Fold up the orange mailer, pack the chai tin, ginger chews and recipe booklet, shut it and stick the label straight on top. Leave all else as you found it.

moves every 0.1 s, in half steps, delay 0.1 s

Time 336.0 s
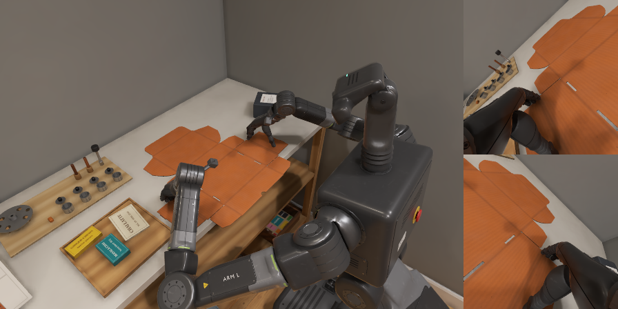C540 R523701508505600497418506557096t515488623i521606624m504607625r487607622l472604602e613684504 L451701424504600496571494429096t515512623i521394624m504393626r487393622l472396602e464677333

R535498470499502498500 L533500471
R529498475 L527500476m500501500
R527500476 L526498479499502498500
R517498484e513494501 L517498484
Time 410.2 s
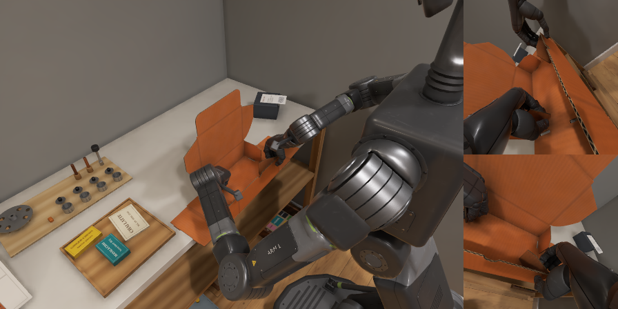C540 R529690464501600500439501579011t515540619i521565623m504568623r488575622l473576609e607638492 L478701441479596520454508411000t518462624i523450626m505451624r488452620l473450608e499661340

R495498487500482500500t504513496i500486496m500491499r500489500l500489500
R497498486498482501500t504514495i500487496m501493499r500490500l500490500e505490507
R498500484498484501500t504515494i500486496m501493499r500493500l500493500e503490507
R496500480498484501500t505516493i499485495m500493498
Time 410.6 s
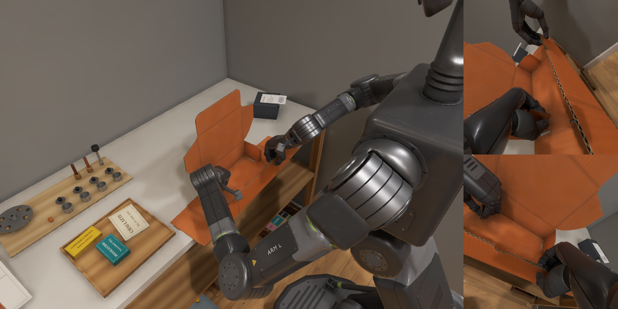C540 R529690462501600500430500572001t514543620i521559623m504560623r488562622l472564609e609636493 L478701441479596520455508411000t518462624i523450625m505451624r488452620l473450608e499661340

R496502480498484501500t505518492i499484494m500492498r500496500l500496500
R496502484498488501500t505517493i500485495
Rt503512496i500489497m500496499
R493504494t501504498i500497498m500499499r500501500l500501500
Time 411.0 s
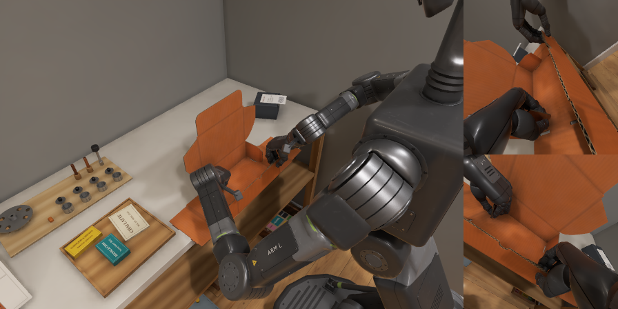C540 R530690461500600501425500566001t514542621i520558624m504557624r488558622l472560609e610635494 L478701441479596520454508411000t517462624i523450625m505451624r488452621l473450608e499661340

R496504500t500502499i499499499m500500499r500501500l500501500
R505504511t500501499i500500499m500501499r500502500l500502500
R514504524t501502499i500499500r500501500
R522502538t500501499i500500499m500501500r500502500l500502500
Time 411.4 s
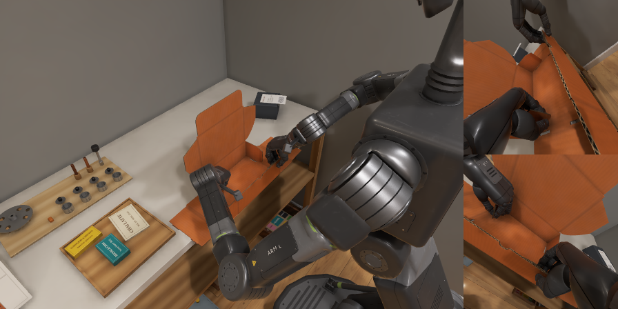C540 R531690461500600500424500565004t514540621i520559623m504558623r488559622l472561609e613635495 L478701441479596520454508411000t518462624i523450625m505451624r488452621l473450608e499661340

R525498546t499499499i500502500m500503500r500504500l500504500
R525496546t499491501i500509501m500509501r500509500l500509500
R522496538t500487503i501511502m500509502r500509500l500510500
R514498523t501488503i501507501m500507502r500507500
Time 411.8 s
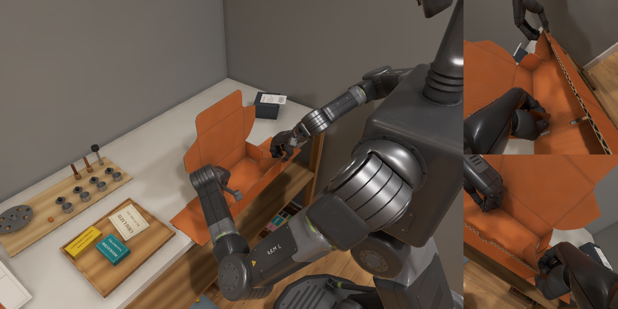C540 R536689469500600500424500565016t514534621i520566624m504564623r488566622l472568609e622631497 L478701441479596520454508411000t518462624i523450625m505451624r488452621l473450608e499661340

Ri501502501
Rm500502501
hold
Rt501499500
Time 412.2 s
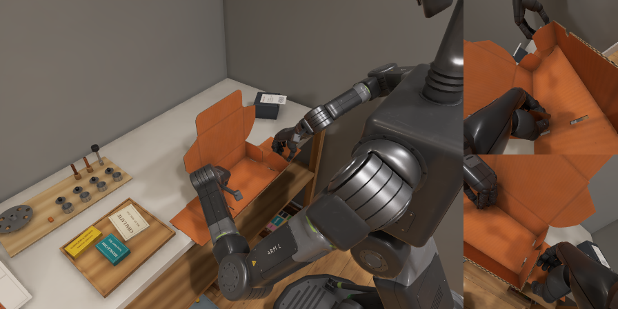C540 R538689471500600500424500565030t514525624i521570626m504569625r488571622l472573609e623630498 L478701441479596520454508411000t518462624i523450625m505451624r488452621l473450608e499661340

hold
R495502504
R493504505
R493504505
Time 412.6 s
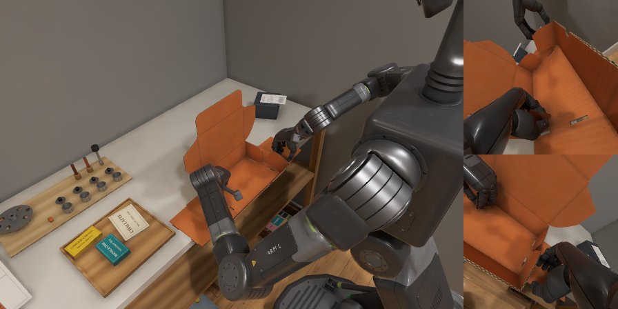C540 R538689471500600500424500565031t515524624i521570626m504570625r488571622l472573609e623630498 L478701441479596520454508411000t518462624i523450625m505451624r488452621l473450608e499661340

R495502504
hold
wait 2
Re512526487
Re522550474
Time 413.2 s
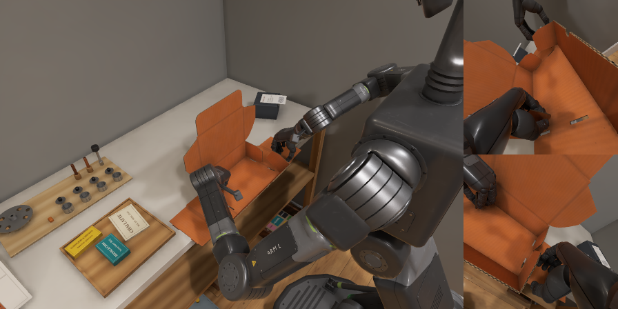C540 R537690472500600500424500565031t515524624i521570626m504570625r488571622l472573609e623630498 L478701441479596520454508411000t518462624i523450625m505451624r488452621l473450608e499661340

Re524560464
Re522558463
Re519558457
Re518558454
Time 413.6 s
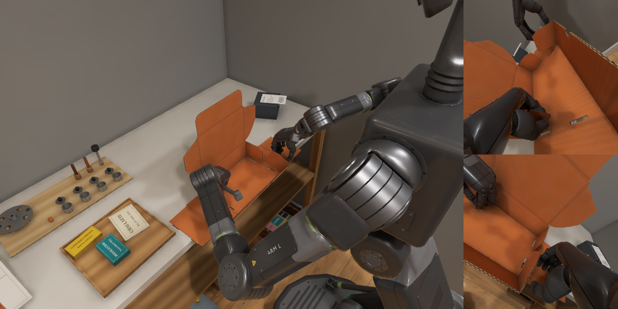C540 R537690471500600499424500565031t515524624i521570626m504570626r488571622l472573609e628645489 L478701441479596520454508411000t518462624i523450625m505451624r488452621l473450608e499661340

Re514558451
Re512558445
R497500503e508558440
Re505556433
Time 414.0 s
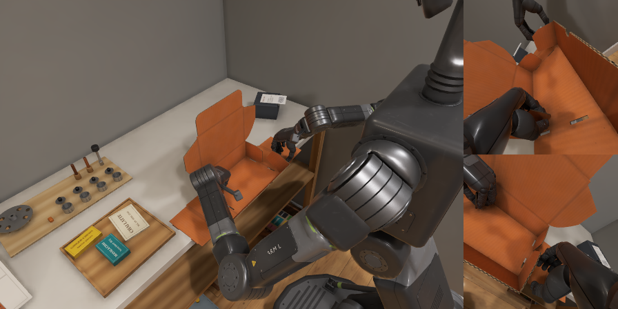C540 R537690471500600499424501565031t515524624i521570626m504570625r488571622l472573609e630657478 L478701441479596520454508411000t518462624i523450625m505451624r488452621l473450608e499661340

Re501554428
Re499550429
R497502503502500499500e498532453
hold
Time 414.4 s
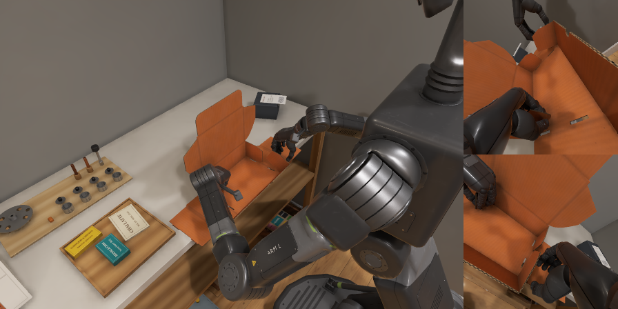C540 R537690471500600499424501565031t515524624i521570626m504570626r488571622l472573609e630666465 L478701441479596520454508411000t518462624i523450625m505451624r488452621l473450608e499661340

hold
hold
R509494516499484498500t500497501i500503500m500503500r500502500l500502500
R520484528498470494500r500503500l500503500
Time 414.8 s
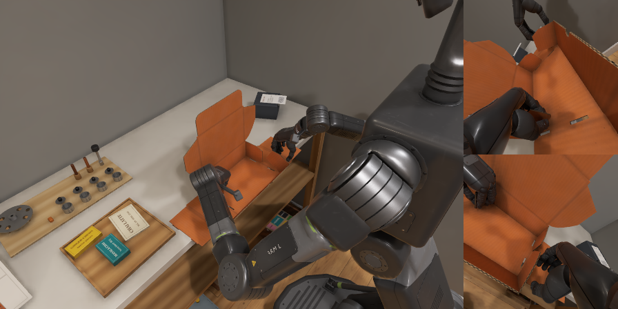C540 R537690472500600500424500565031t515524624i521570626m504570626r488571622l472573609e630666464 L478701441479596520454508411000t518462624i523450625m505451624r488452621l473450608e499661340

R529478538498462494500t500495500i500504500m500505500r500504500l500504500
R528480536496462495500t500498500i500501500m500502500r500502500l500502500
R527482534497460497500t500495500i500504500m500504500r500504500l500504500
R525484529497462499500t500498500i500502500m500502500r500502500l500502500
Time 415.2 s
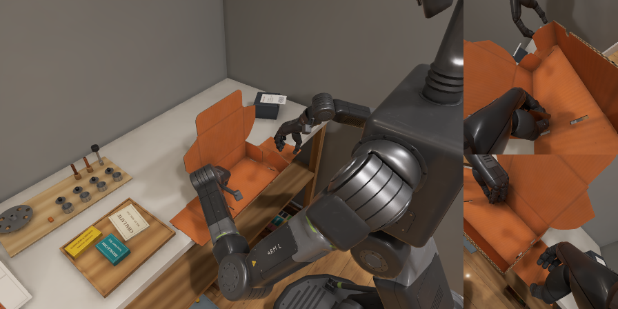C540 R544685478504600499409504541040t515519624i521574626m504574626r488575622l472576609e640656476 L478701441479596520454508411000t518462624i523450625m505451624r488452621l473450608e499661340

R524488522499462503500t500495500i500505500m500505500r500505500l500505500
R523492514498462505500t500499500i500502500m500501500r500502500l500502500
R522494511499464507500t500495500i500505500m500505500r500505500l501505500
R521496509499464509500t500498500i500502500m500501500r500502500l500501500
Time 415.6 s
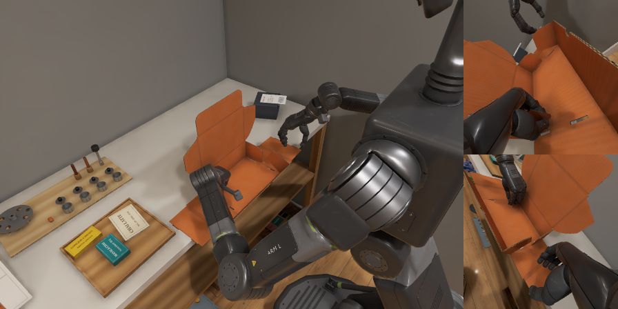C540 R550683482502600499401502514048t515516625i521578626m504578626r488579622l472581609e650646481 L478701441479596520454508411000t518462624i523450625m505451624r488452621l473450608e499661340

R521498509498464512500t500494500i500506500m500506500r500506500l500505500
R520498507499464513500t500498500i500502500m500502500r500502500l500501500
R519500505500464515500t500494500i500505500m500506500r500505500l501505500
R519506505500464515500t500498500i500502500m500502500r500502500l500502500
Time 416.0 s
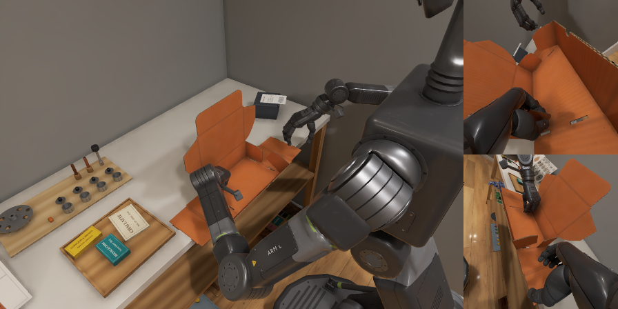C540 R554682483493600498401493487057t515511625i521583626m504583626r488584622l472585609e658638483 L478701441479596520454508411000t518462624i523450625m505451624r488452621l473450608e499661340

R521518504499466518500t500494500i500505500m500505500r500505500l500505499
R521530504500470522500t500497500i500503500m500502500r500503500l500502500
R519548505501478528500t500495500i500504500m500504500r500504500
R518566506500484532500i500503500l500502499
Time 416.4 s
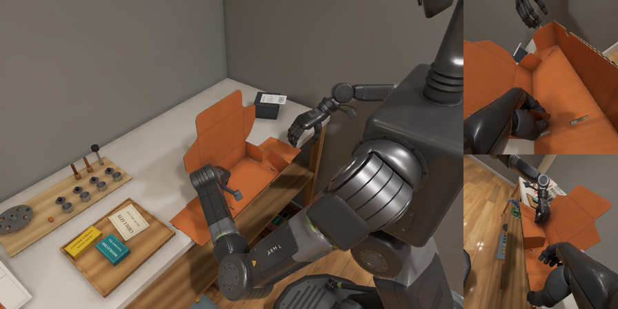C540 R559686484479598495409479465067t515506625i521588626m504587626r488588622l472590609e665635481 L478701441479596520454508411000t518462624i523450625m505451624r488452621l473450608e499661340

R518578506499486535500t500497500i500503500m501504500r500503500l500503499
R518582506499486535500t500497500i500503500m501504500r500504500l500504498
R517580504501488534500i500503500l500503499
R517580504502488536500t500497500i500503500m500503500r500503500l500502499
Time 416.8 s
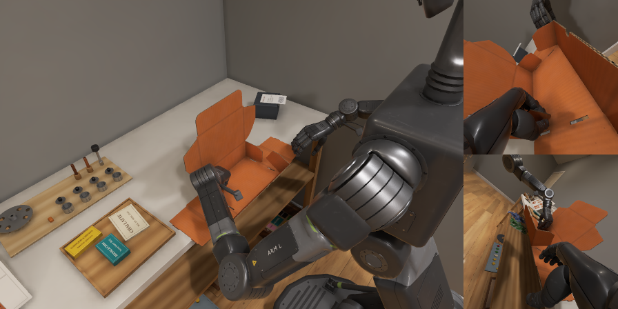C540 R562702484456589491421456457075t515502625i521592626m504592626r488593622l473593608e665650467 L478701441479596520454508411000t518462624i523450625m505451624r488452621l473450608e499661340

R517580504502486536500
R515582505500486537500t500497500i500503500m500503500r500503499l500504498
R513582505501488534500
R509580505501488530500t500497500i500503500m500503500r500503500l499505498
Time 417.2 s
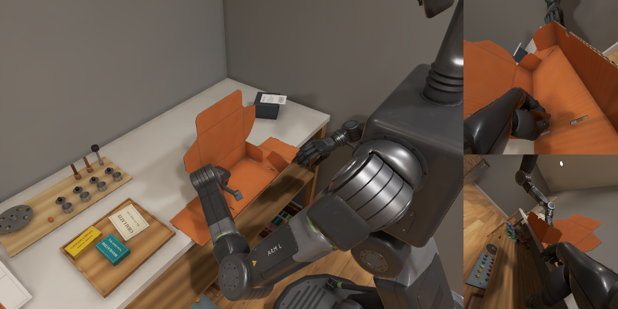C540 R566718485434574486440437451082t515498625i521595626m504595626r488596622l473594607e653663457 L478701441479596520454508411000t518462624i523450625m505451624r488452621l473450608e499661340

R498568510500492522500t500497500i500503500m500503500r500503500l499505498
R486554514500496511500
R475532523
R468512528
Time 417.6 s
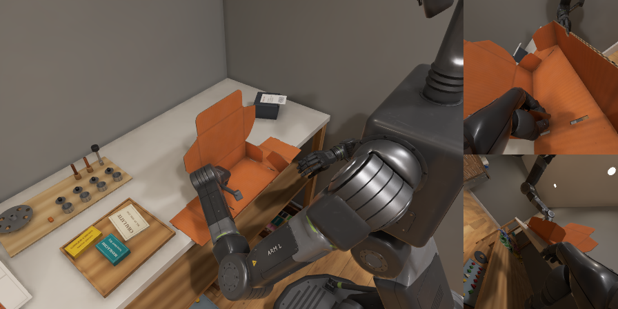C540 R565730486424563483452429448089t514495625i521599626m504598626r487599621l472599605e636667461 L478701441479596520454508411000t518462624i523450625m505451624r488452621l473450608e499661340

R469496530
R477486529t501501500i500499500m500499500r500499500
R489468526t501504501
R501446523501498497500t500501500r500498500l500499501
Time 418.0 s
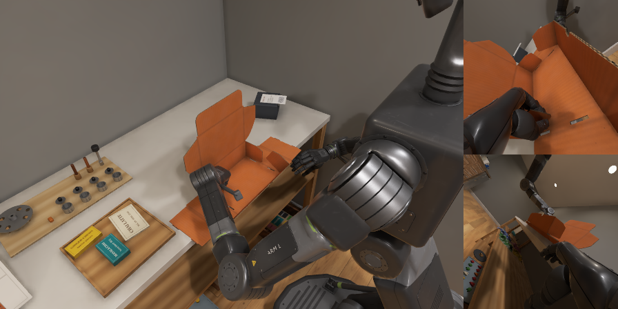C540 R560729492425564483452429448087t515496625i521598626m504598626r487599621l472599605e632666465 L478701441479596520454508411000t518462624i523450625m505451624r488452621l473450608e499661340

R508428518501496497500t500503500i500499500e564484504
R506418519502496499500t500512501i499494501m500497500r500497500l500498501e564478508
R499414513501494497500t501524501i499488502m500494500
R493412509502492495500t501529499i499485501m500491500r500498500l500498501
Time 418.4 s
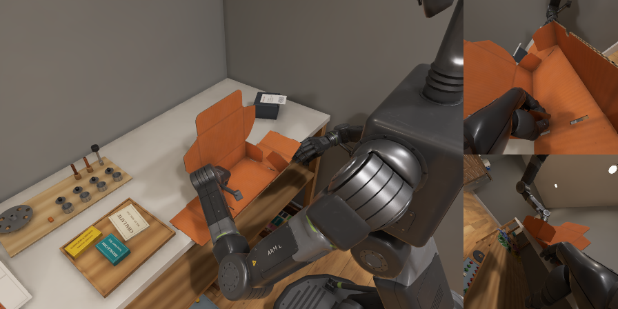C540 R561713496427565482452431446075t515504626i521594626m504596626r488595621l472597606e644662466 L478701441479596520454508411000t518462624i523450625m505451624r488452621l473450608e499661340

R480412504503490492500t501523497i500487499m500492499
R468414502502488488500i500492499m500493499
R454422499498488484500t500498499i500500499m500498499
R445426497492492480500t499481502i500509500m499504501e486470545
